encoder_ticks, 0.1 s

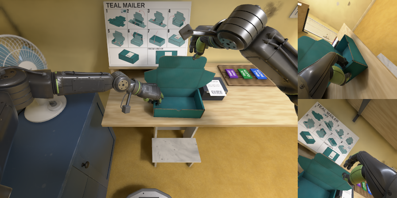R joints 76 42 -53 116 41 -92 56, 550 -166 1151, 34 1 -94, 94 1 34, 16, tips 15 32 124, 23 63 125, 6 63 125, -10 40 65, -21 39 59. L joints 87 27 -109 89 105 -22 -45, 519 -26 909, 30 -16 -94, 1 99 -16, 4, tips 13 -37 123, 24 -55 124, 5 -56 124, -10 -43 56, -22 -41 51. Torso joints 444. Base. Head 0 49. Camera 102 0 1410, 66 0 -75, 0 -100 0
2917,2520,1448,3364,2509,1002,2680,16,15,32,124,23,63,125,6,63,125,-10,40,65,-21,39,59,3040,2352,812,3061,3243,1797,1534,4,13,-37,123,24,-55,124,5,-56,124,-10,-43,56,-22,-41,51,444,0,0,2048,2049,2602

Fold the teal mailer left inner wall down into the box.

2924,2503,1444,3328,2503,1017,2664,22,15,28,124,23,66,126,6,65,125,-10,40,66,-21,39,59,3035,2351,810,3058,3242,1799,1533,0,19,-63,111,21,-42,119,5,-46,119,-10,-43,56,-21,-41,52,443,0,0,2048,2050,2602
